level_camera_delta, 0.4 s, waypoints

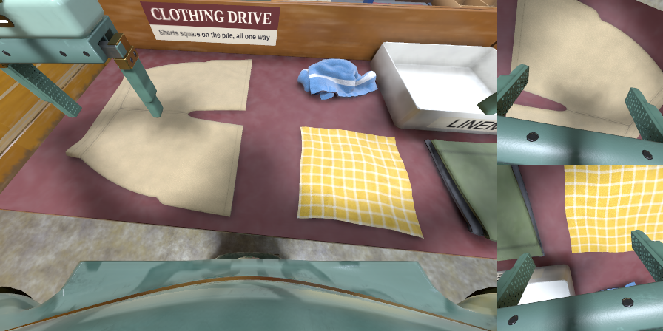R 381 152 173, 1 100 0, -100 1 0, 110. L -192 167 182, 0 100 1, -100 0 0, 110. Base. Head 0 62. Camera 408, 0 88 47, 100 0 0

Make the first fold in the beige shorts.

R500500500 L499500500 B525620522
